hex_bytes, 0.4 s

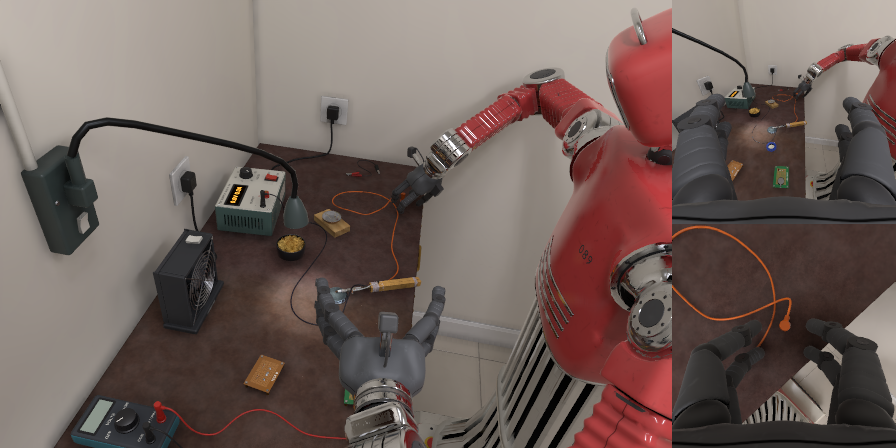R 242 765 1114, -26 90 36, 80 0 60, 49, tips 18 -32 147, 18 33 147, -18 32 147, -18 -33 147. L 83 463 443, 5 10 99, 100 -1 -5, 126, tips 18 74 147, 18 -74 147, -18 -74 147, -18 74 147. Camera 1553, 4 61 79, 100 -6 0

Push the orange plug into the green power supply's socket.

800800800800800800BB28008508018007B88018007B8801800848801800800800800800800000800800800800800800800800800800800800
